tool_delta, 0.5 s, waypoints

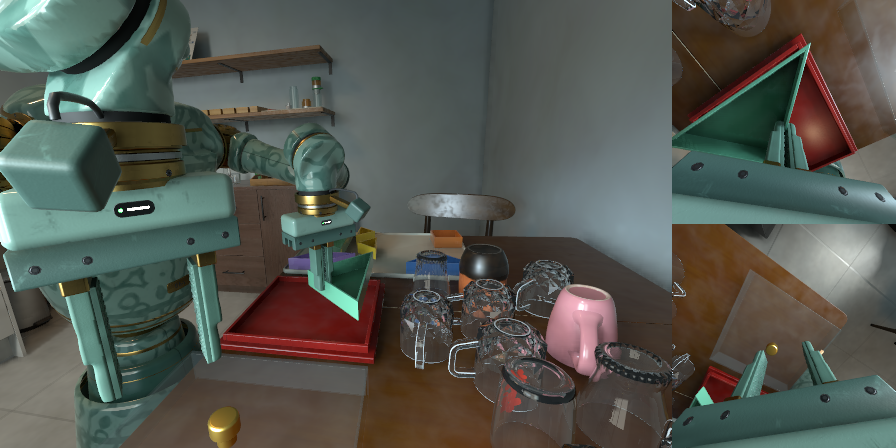R -125 137 191, 0 100 -1, -83 -1 -56, 50. L -33 225 500, 1 100 1, -84 1 -54, 3. Base. Camera 310, -1 25 97, 100 5 0

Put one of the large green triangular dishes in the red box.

R500500500 L499497508500500500497 B500500500
